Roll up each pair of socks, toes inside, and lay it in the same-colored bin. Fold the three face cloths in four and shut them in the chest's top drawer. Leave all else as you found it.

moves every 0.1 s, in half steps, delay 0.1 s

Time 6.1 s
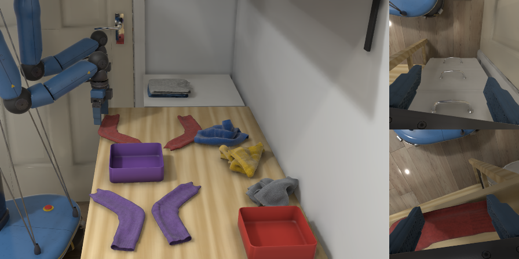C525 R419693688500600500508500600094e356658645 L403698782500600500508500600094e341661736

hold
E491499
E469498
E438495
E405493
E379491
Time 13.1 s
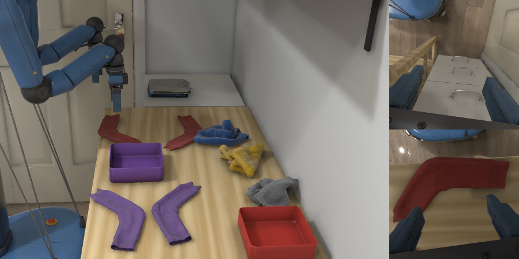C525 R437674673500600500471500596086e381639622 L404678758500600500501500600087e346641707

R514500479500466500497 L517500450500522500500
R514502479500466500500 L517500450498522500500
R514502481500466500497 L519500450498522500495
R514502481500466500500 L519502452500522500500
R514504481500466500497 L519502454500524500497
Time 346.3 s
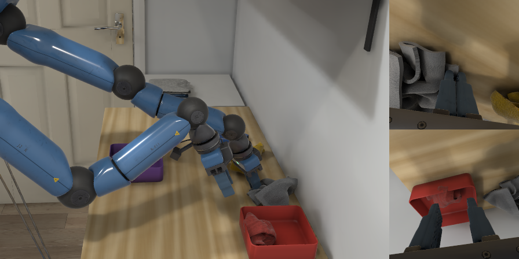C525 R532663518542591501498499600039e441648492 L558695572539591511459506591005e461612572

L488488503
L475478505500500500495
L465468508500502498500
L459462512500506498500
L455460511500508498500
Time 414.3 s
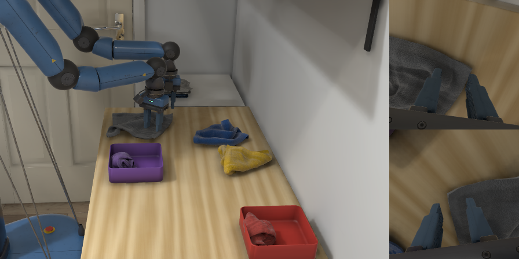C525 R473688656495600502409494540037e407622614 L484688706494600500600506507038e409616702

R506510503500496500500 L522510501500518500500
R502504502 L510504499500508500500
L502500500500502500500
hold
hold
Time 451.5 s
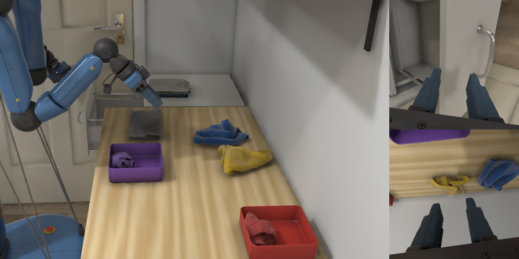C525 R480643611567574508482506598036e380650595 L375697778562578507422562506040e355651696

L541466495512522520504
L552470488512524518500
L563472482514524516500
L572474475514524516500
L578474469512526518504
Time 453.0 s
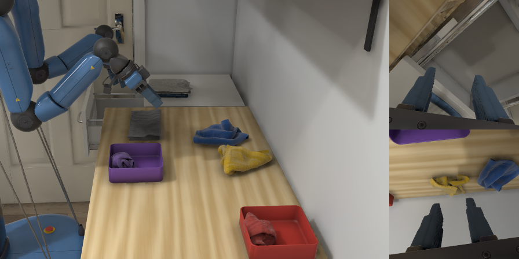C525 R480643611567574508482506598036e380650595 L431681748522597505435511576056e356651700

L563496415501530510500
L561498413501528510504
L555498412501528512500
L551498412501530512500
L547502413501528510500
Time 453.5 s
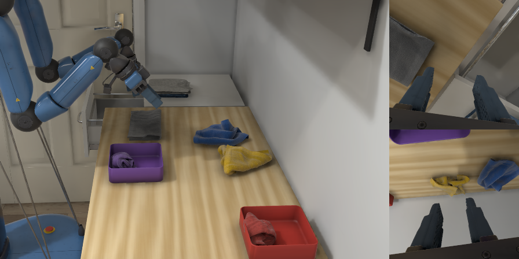C525 R480643611567574508482506598036e380650595 L449680722511599502461503592060e370650703

L541506414499526508500
L539510412499524508500
L537516410499522508503
L533522409499522506500
L531526411499524506500
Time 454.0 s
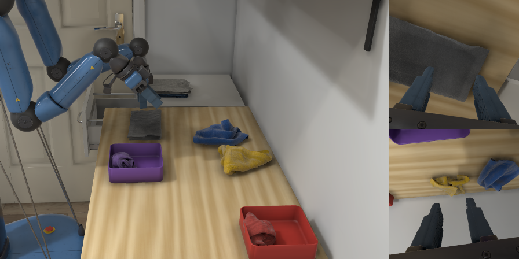C525 R480643611567574508482506598036e380650595 L460684697503600501483500599060e381647698

L523522428499518506500
L515516447500512504503
L505508472
L501502492498502500500
hold
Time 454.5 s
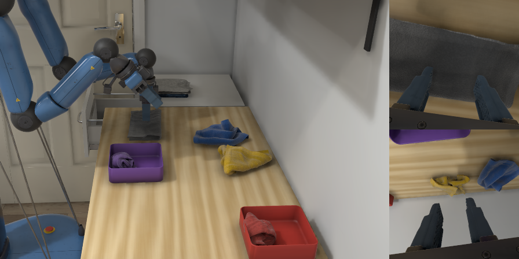C525 R480643611567574508482506598036e380650595 L464688684500600501493499600063e386646695

hold
hold
hold
L500508502
L500518502
L502526500
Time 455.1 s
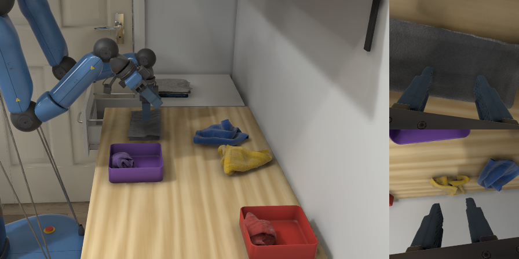C525 R480643611567574508482506598036e380650595 L464689685500600500493500600063e386646695

L502528500
L500524500
L498518500
L500512500
L500506500500500500497
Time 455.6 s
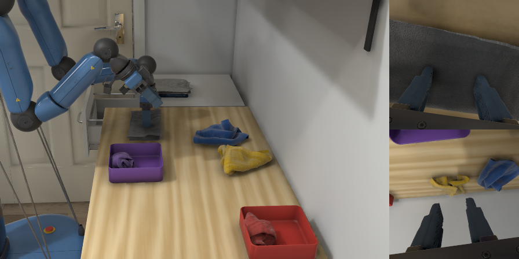C525 R480643611567574508482506598036e380650595 L464696685500600500493500600063e385646695

hold
hold
L500502500500500500496
hold
L500502500500500500503
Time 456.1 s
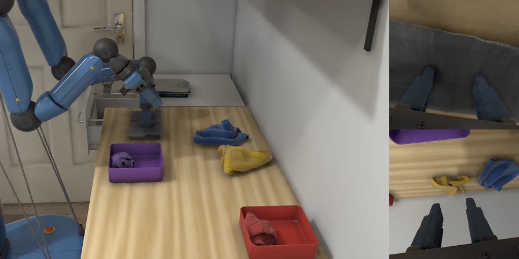C525 R480643611567574508482506598036e380650595 L464696685500600500493500600059e385646695

hold
hold
L500502500500500500496
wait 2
L500502502500500500493
hold
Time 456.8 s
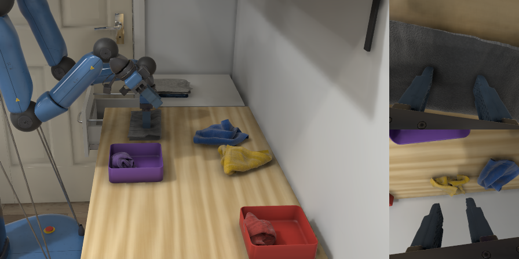C525 R480643611567574508482506598036e380650595 L464696685500600500493500600055e385646695

L500502500
L500502500500500500493
hold
hold
hold
L500502500500500500494
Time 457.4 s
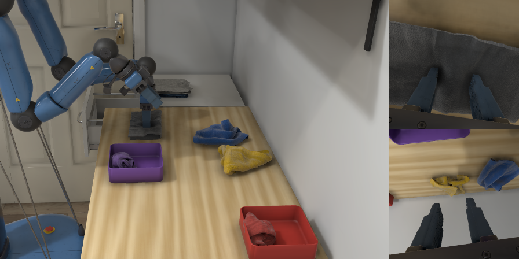C525 R480643611567574508482506598036e380650595 L464696685500600500493500600048e385646695

hold
L500502500500500502494
hold
hold
L500502500500500500493
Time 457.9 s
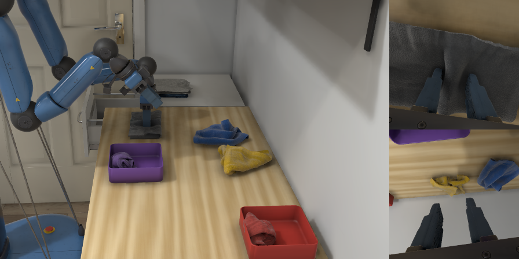C525 R480643611567574508482506598036e380650595 L464696685500600500493500600036e385646695

hold
L498502500500500500494
hold
L500502502
L500502502500500500493
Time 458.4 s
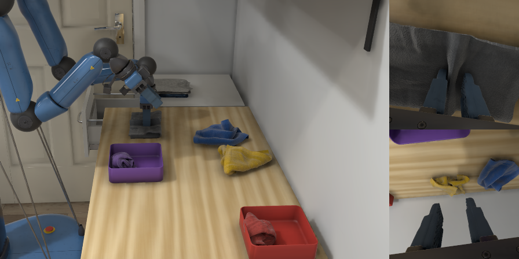C525 R480643611567574508482506598036e380650595 L464696685500600500493500600024e385646695

hold
L498502500500500500493
hold
L500502500
L500502500500500500495
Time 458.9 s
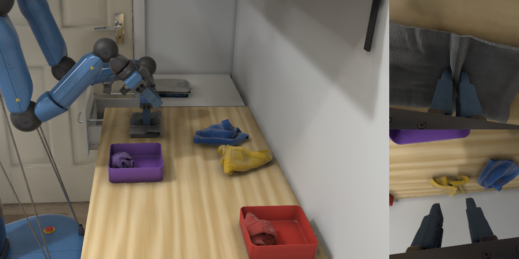C525 R480643611567574508482506598036e380650595 L464696685500600500493500600012e385646695

hold
L500502500500500500495
L500502500500500500495
hold
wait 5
L500492500
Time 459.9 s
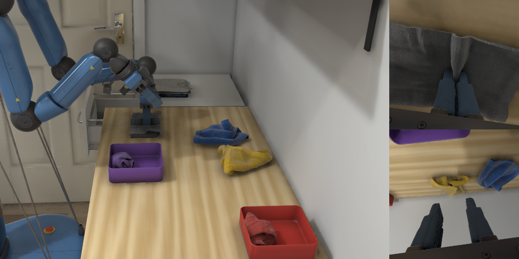C525 R480643611567574508482506598036e380650595 L464696685500600500493500600008e385646695

L500482500
L500470500500500498500
L500458500
R498498500 L498454502500500498500
L500454502500500496500
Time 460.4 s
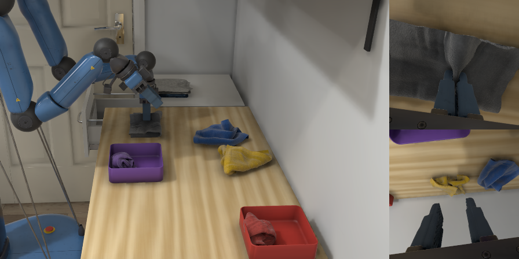C525 R480643611567574508482506598036e380650595 L464688685502600500493500600007e385646695

L500454504501500494500
L499452506501500492500
L499454512501500488500
L496454520502498484500
L492452529502498482500
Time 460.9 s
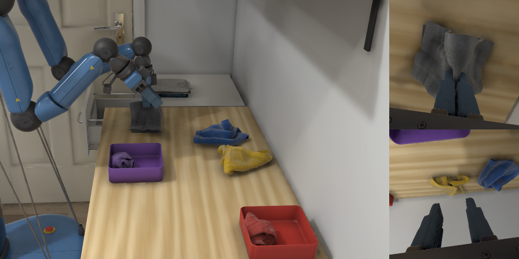C525 R480643611567574508482506598036e380650595 L464675687510599501493499600007e383647696

L492452533502498482500
L494462530502498486500
L495474522501498490500
L497486512
L500494504500500498500
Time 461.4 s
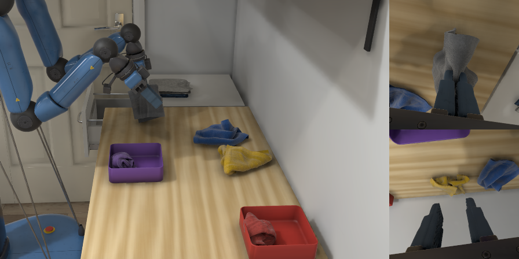C525 R480643611567574508482506598036e380650595 L462665694523597503491499600007e379648698

hold
hold
hold
hold
hold
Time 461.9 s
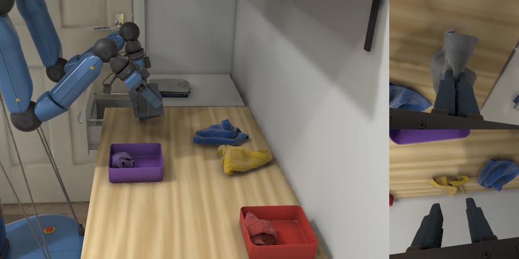C525 R480643611567574508482506598036e380650595 L462665695524597503492499600007e379648698

hold
hold
hold
hold
hold
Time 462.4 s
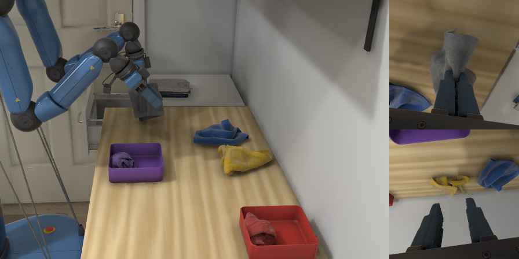C525 R480643611567574508482506598036e380650595 L462665694524597503492499600007e379648698

hold
L488500517500498498500
L475500537
L463500558502500498500
L454500575504500499500
L452502581504498497500
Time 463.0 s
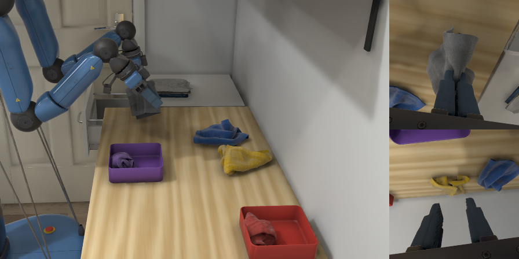C525 R480643611567574508482506598036e380650595 L456665704525597504491498600007e371650700

L453504583504498497500
L457504583504498499500
L460504582504498499500
L463504584504498499500
L467506587506498499500
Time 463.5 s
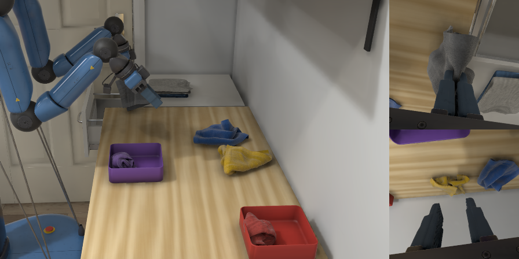C525 R480643611567574508482506598036e380650595 L443666727528596507490496599007e362651702

L467508587508498503500
L467510589509498509500
L469514591511498511500
L469518591511498511500
L471520591511498511500
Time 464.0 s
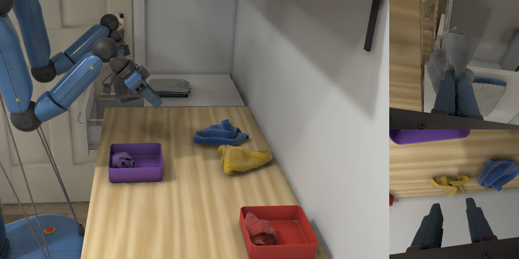C525 R480643611567574508482506598036e380650595 L435668750523596512490490599007e363651705

L475522592511498511500
L479526590511498511500
L481530586511498511500
L485536585513498512500
L489544585513498512500
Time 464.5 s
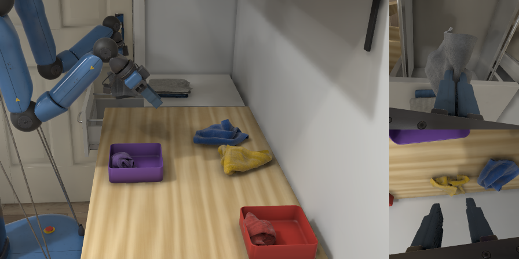C525 R480643611567574508482506598036e380650595 L428677777512597521490480597007e368649713

L492554584515498512500
L492562578515496510500
L494564564515496510500
L496564550515498510500
L497564538513498508500
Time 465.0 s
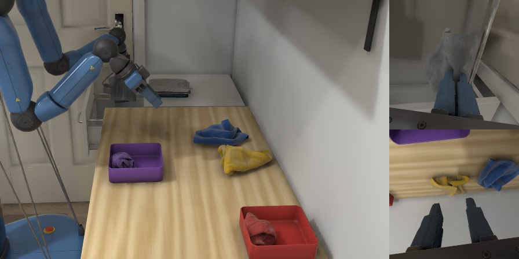C525 R480643611567574508482506598036e380650595 L425693797501595533490468594007e372647719

L499562528511498505500
L500562520512500503500
L500560516512500503500
L501548510510500503500
L501534504508500501500
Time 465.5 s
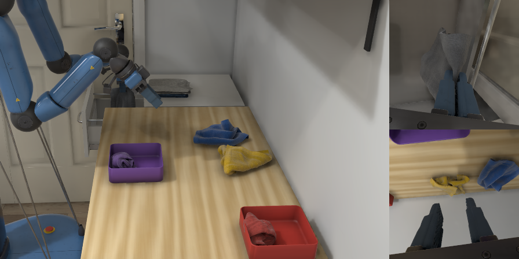C525 R480643611567574508482506598036e380650595 L424710804496591542491458590007e374647721

L500518500
hold
hold
hold
hold
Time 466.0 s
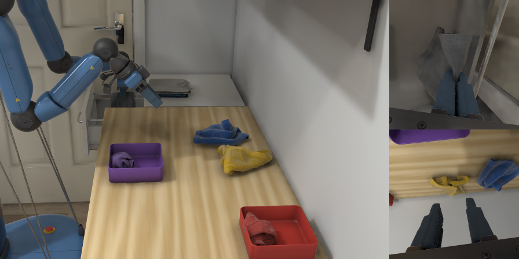C525 R480643611567574508482506598036e380650595 L424714804496590544491456589007e374647721

hold
hold
hold
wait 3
L500508500504500500500
L500520498506500501500
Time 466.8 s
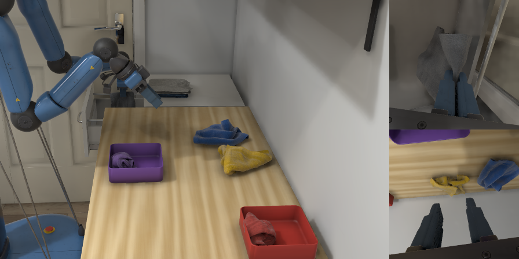C525 R480643611567574508482506598036e380650595 L424714804496589544491455589007e374647720

L500530496508500501500
L501536494508500501500
L501540490508500501500
L501538488508500501500
L502536484508500501500
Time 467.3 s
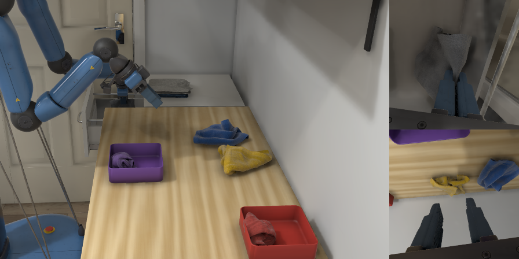C525 R480643611567574508482506598036e380650595 L425724803495587550491450586007e374647720

L502536482506500501500
L501534478504500500500
L501532474504500500500
L502534470506500501500
L504532470
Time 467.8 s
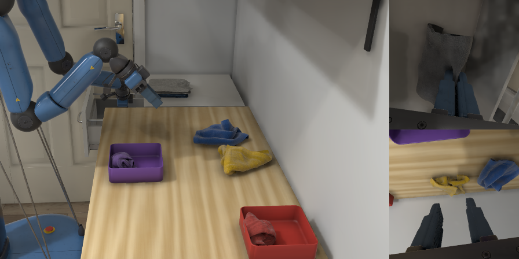C525 R480643611567574508482506598036e380650595 L425734796494584554491445583007e376647718

L503524474504500499500
L502514482
L499508490
hold
hold
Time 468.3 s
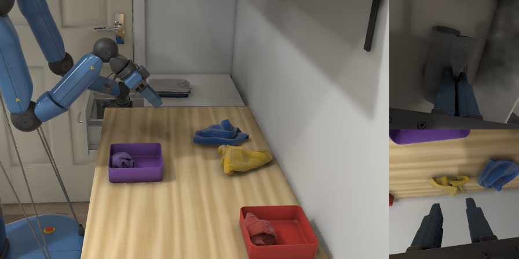C525 R480643611567574508482506598036e380650595 L426739791494583556491444582007e376647717

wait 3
L500498500
hold
L500498500
hold
hold
L501494494
L502490486500500502500
L501488478
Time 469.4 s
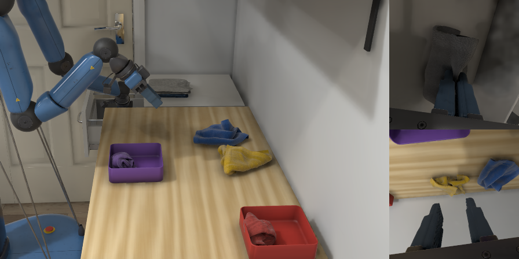C525 R480643611567574508482506598036e380650595 L426738791495583556491444583007e376647716

L501486472498500500500
L502490468
L504496468498500500500
L504502468496500500500
L504506468496500500500
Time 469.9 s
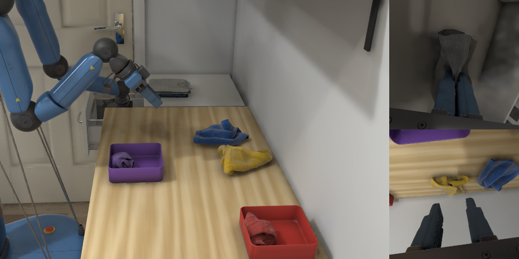C525 R480643611567574508482506598036e380650595 L427735782494584553491446584007e371649711

L503506474
L500506480498500500500
hold
L500500498
hold
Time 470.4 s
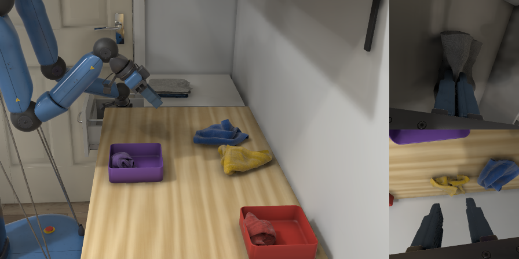C525 R480643611567574508482506598036e380650595 L427737777494585552491448585007e371649709

hold
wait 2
L500504496494500499500
L501510492488500499500
L501516488480500498500
L502520484476500497500
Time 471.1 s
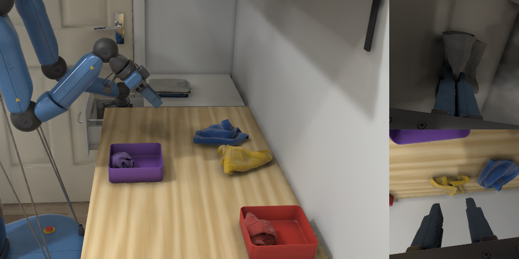C525 R480643611567574508482506598036e380650595 L428739776495590544491456589007e371649711

L502522484476500497500
L500522486478500497500
L501520488480500498500
L501520488482500498500
L501516492484500498500
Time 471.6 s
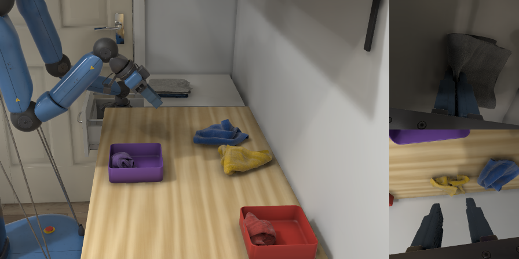C525 R480643611567574508482506598036e380650595 L428745772497597526490474596007e375648715

L500510496488500499500
hold
L500502498
hold
hold
L500498498500500500509
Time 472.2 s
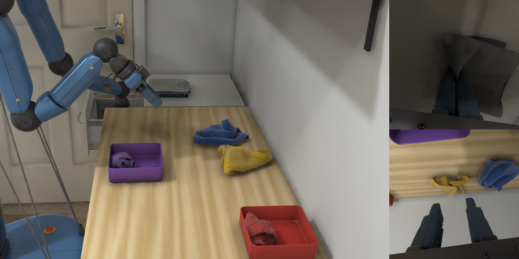C525 R480643611567574508482506598036e380650595 L428746771498598521490479597007e376647716

L500498498500500500511
L499500496
L499500496498500500519
hold
hold
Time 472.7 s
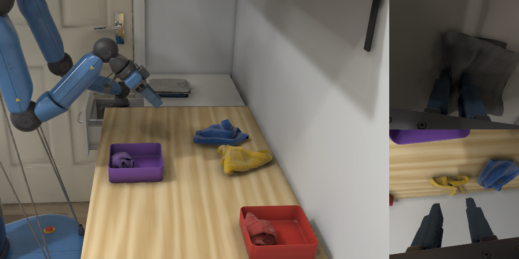C525 R480643611567574508482506598036e380650595 L428746770498598521490479597026e376647716

hold
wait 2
L500496498
L500488496
L501478494
L501468494
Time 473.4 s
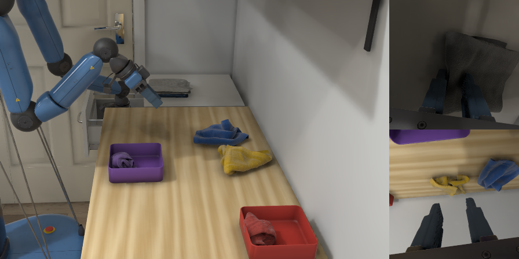C525 R480643611567574508482506598036e380650595 L428744770498598521490479597026e374648714

L500458496500500500504
L496446503498500498500
L492434515495502493509
L487420523493502491500
L484410528493502491505
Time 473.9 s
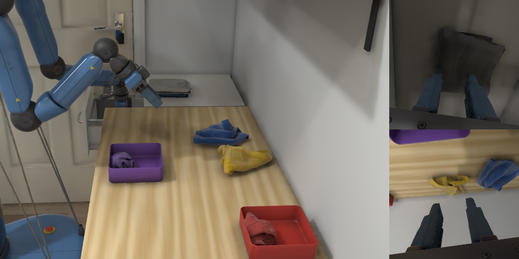C525 R480643611567574508482506598036e380650595 L427729771502598518490482598035e367650710

L489408523491502491500
L498408516491500489507
L505410511493500489500
L509414507493502489503
L509428505495502491500
